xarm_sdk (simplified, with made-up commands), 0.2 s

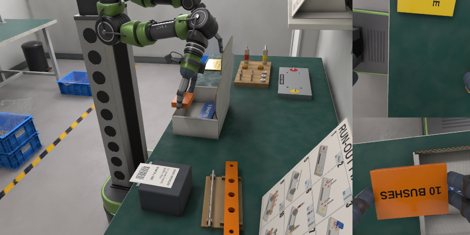R 332 -340 958, -24 0 -97, 0 100 0, 75, tips 0 -47 145, 12 45 146, -12 45 147. L 287 199 934, -1 -1 -100, 100 1 -1, 120, tips 0 69 145, 12 -68 147, -12 -68 147. Base. Camera 612 -1197 1417, -29 81 -51, 95 30 -7
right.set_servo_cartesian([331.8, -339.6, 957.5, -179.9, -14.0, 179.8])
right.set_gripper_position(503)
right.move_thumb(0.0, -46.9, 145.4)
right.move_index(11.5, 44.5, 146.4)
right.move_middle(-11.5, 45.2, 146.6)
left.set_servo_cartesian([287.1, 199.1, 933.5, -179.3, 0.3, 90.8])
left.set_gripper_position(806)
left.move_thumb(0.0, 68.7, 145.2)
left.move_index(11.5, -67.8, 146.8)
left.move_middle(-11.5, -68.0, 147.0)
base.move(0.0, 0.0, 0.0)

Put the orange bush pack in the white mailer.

right.set_servo_cartesian([331.8, -340.3, 957.7, -180.0, -14.0, 179.8])
right.set_gripper_position(404)
right.move_thumb(0.0, -35.0, 145.2)
right.move_index(11.5, 31.9, 145.5)
right.move_middle(-11.5, 39.0, 146.5)
left.set_servo_cartesian([287.0, 198.5, 933.7, -179.3, 0.2, 90.8])
left.move_thumb(0.0, 68.8, 145.1)
left.move_index(11.5, -67.7, 146.9)
left.move_middle(-11.5, -67.9, 147.1)
base.move(-6.5, 49.9, 0.0)
